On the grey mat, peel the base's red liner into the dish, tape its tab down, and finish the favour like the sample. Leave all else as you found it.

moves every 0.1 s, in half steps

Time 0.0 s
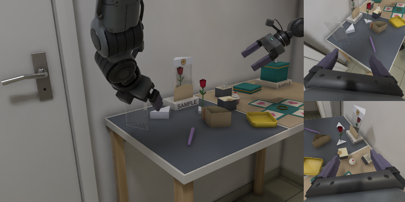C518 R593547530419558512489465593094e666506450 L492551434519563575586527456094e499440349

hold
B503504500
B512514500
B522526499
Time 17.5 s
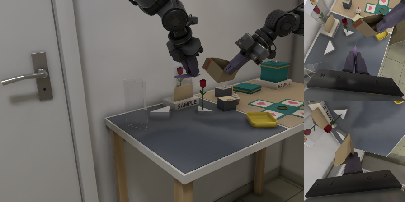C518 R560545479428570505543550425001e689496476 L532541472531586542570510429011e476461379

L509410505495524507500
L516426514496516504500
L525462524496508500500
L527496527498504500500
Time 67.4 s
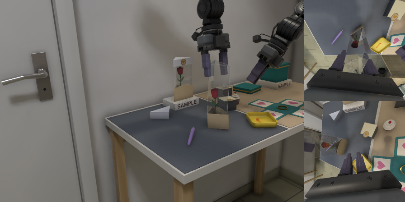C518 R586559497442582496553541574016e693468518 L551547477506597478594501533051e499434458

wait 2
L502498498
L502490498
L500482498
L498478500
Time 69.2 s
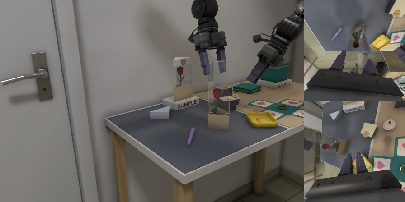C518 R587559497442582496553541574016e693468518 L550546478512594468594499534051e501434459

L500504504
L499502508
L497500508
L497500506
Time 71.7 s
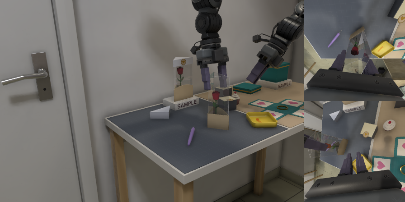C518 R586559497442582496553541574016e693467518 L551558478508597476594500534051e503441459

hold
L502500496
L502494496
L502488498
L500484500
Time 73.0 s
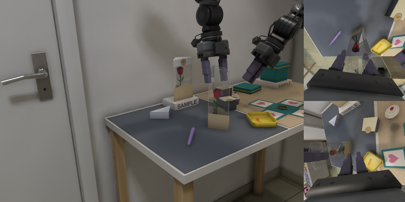C518 R582557494441581494569554548019e691470517 L551552477508597478594500534051e500437458

R480492484462542500500 L500470498
R481492488462542500500 L500466500
R482492486462540498500 L500456500
R483492488462540498500 L500446500
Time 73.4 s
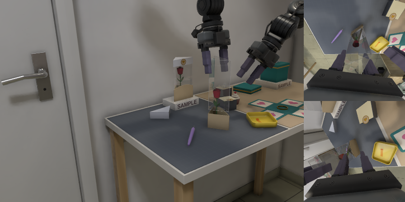C518 R578555491439579489578562507037e690473515 L551543477507597479594500534051e498432458

R483492488462540498500 L500438500
R483494488461540496500 L500434500
R483494488461540496500 L500434500e489452495
R483492488461540496500e493512495 L498434498e491452493
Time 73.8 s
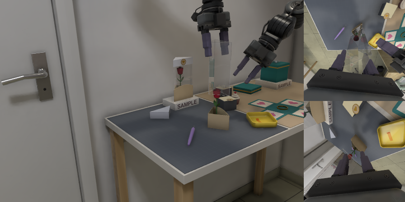C518 R574554488437576485575556465037e689476513 L551529477507597479594500534051e495423456

R484492486461540494500 L490440497e484460486
R481492488461540494500 L477450494e478466478
R480496486459538494500 L454472483e466474465
R480494486459538494500 L433488475e455478452
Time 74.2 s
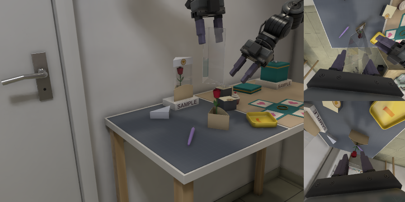C518 R570552485435574481562536430037e687479511 L544520474507597478594500534051e490415451

R480494486459538492500 L421496472e452484445
R476496484459538492500 L423498474e460490448
R474500483459536492500 L454500483e474494466
R470502483463534492500 L485500493e491496489
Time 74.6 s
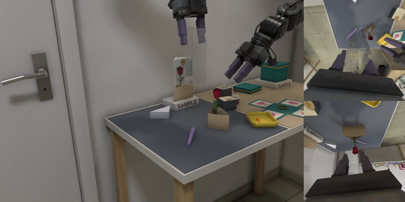C518 R564552482433571477540508409037e685483508 L531519470508597478594500534051e482412441

R466516483477522492500
R464528484490508497500
R477520488
R494506497
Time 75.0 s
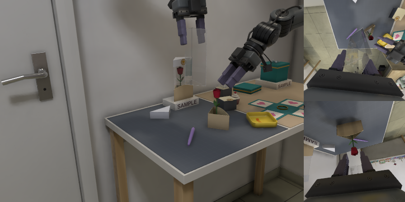C518 R558556479433571476534500406037e678488505 L531519470507597478594501534051e482412441

hold
hold
R490510497
R481518494
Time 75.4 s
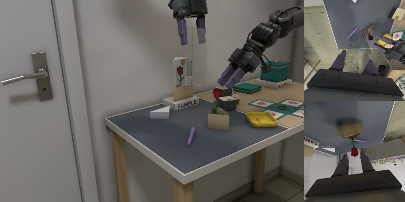C518 R557557479433571476534500406037e678488505 L531519470507597478594500534051e482412441

R477522492
R477522494
R479522492
R479522492
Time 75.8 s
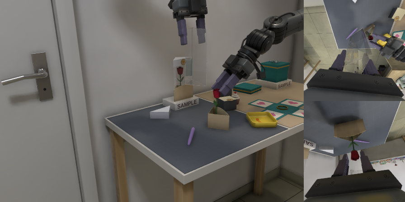C518 R552562477433571476534500406037e672491503 L531519470507597478594500534051e482412441

R481522492
R485516493
R492508497
hold
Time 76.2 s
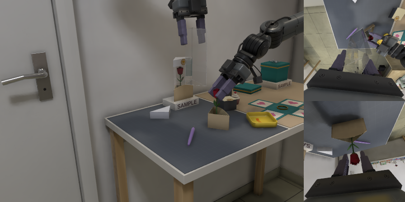C518 R549565476433571476534500406037e668493501 L531519470507597478594500534051e482412441

R500500500
R500500500500500500497
hold
R500500500
R500500500500500500496
hold
R500500500500500500497
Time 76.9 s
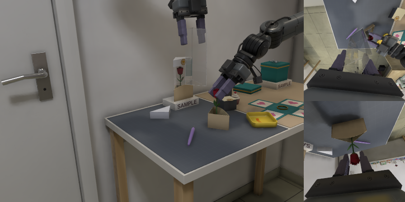C518 R550565476433571476534500406030e668493501 L531519470507597478594500534051e482412441

hold
R500500500500500500497
hold
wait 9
R500498500
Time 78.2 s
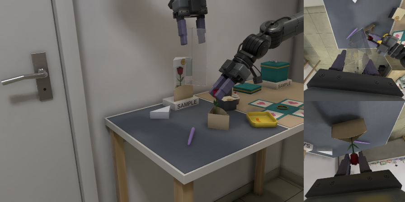C518 R549565476433571476534500406027e668493501 L531519470507597478594500534051e482412441

R500496502500500500497
R498496504500500500496
R498498504500500500509
R498500502
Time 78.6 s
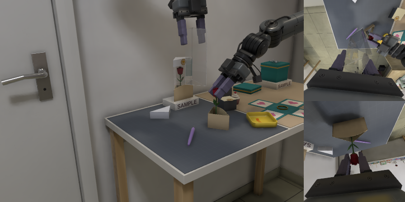C518 R549564477433571476534500406027e668493501 L531519470507597478594500534051e482412441

R498502502
hold
R498502500
R500502500
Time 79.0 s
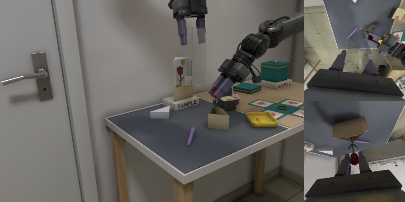C518 R549565477433571476534500406027e668493501 L531519470507597478594500534051e482412441

hold
hold
R500502500
R500502500500500500519
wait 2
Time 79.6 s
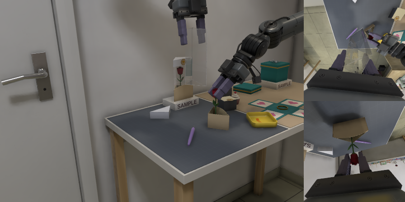C518 R549565477433571476534500406026e668493501 L531519470507597478594500534051e482412441

hold
hold
hold
hold
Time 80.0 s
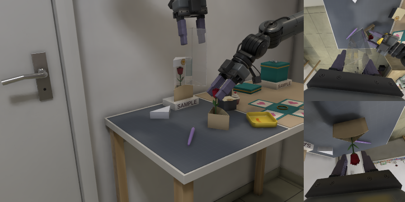C518 R549565477433571476534500406046e668493501 L531519470507597478594500534051e482412441

hold
R519476506 L529500511
R541454512504496500500 L558502520
R570458511518482500500 L577506528500498500500
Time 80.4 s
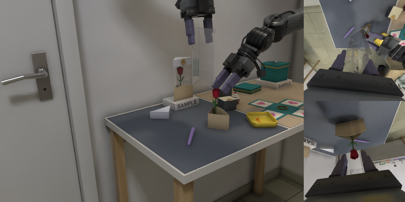C518 R555559479434571476537503407046e673491503 L539519473507597478594501534051e485413445

R579474502532468501500 L575506528
R576490492538460502500 L558514520
R567502491540456502500 L538520514
R565510489540456500500 L519516506
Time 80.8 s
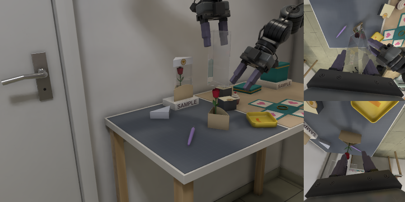C518 R572557477441578479562528427046e684483508 L551523477508597478594501535051e493418454

R565510489538456500500
R559508490530464499500
R548506493520476500500
R526504495510488501500
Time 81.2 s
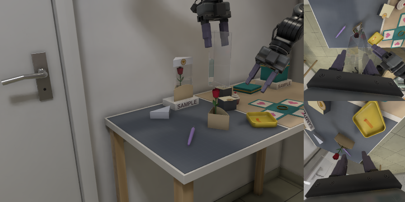C518 R583559475445582482577541451046e691478509 L551523477508597478594500535051e494418455

hold
hold
hold
L500512500500502500500
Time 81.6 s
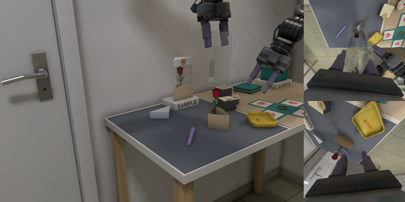C518 R584559475445582482577541451046e692478509 L551523477508597478594500535051e494418455

R500500500 L500526500500504498500e505510506
L500542500498504498500
L498550502496502498500
L496552504494500499500
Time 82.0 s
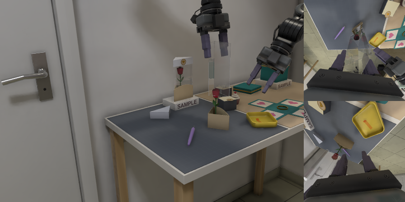C518 R584559475445582482577541451046e692477509 L551533477508597475595500533051e496423457

L497550506494500499500
L496548504494500497500
L496544504494500497500
L496526504496500498500
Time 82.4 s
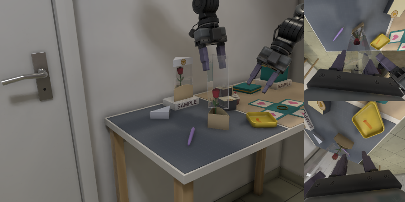C518 R584559475445582482577541451046e692477509 L550543478510595470595500533051e499431459

L498508502
R500500500 L500500500
hold
hold
L500506500
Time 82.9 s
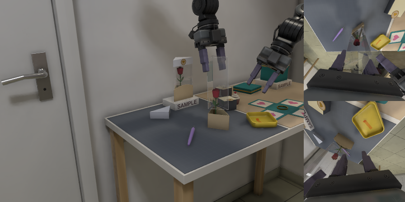C518 R584559475445582482577541451046e692477509 L550543478510595470595500533051e500432459

L500510500500498500500
L502512498
L502512500
L504510502
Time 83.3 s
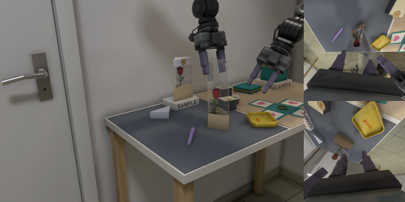C518 R584559475445582482577541451046e692477509 L550546478511595470594500533051e500433459

L504508504
L504506502
L502504502
L500504504
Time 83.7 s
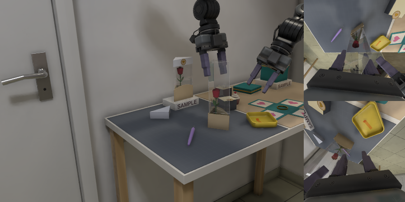C518 R584559475445582482577541451046e692477509 L551547478510595470594500533051e501435459

L499502506
L499500508
L497500508
hold
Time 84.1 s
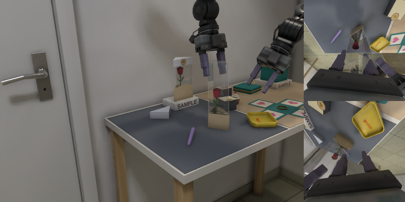C518 R584559475445582482577541451046e692477509 L550547480511595470594500533051e502435460

L500502498
L502506496
L502510496502500502500
L503512494506500503500
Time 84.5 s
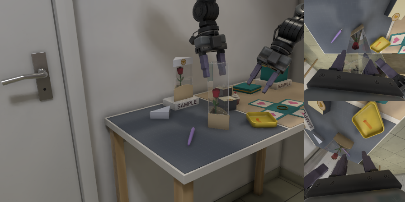C518 R584559475445582482577541451046e692477509 L551548480510595471594500533051e502435460

L505512489510500503500
L503512488510500503500
L501510490508500503500
L502506496
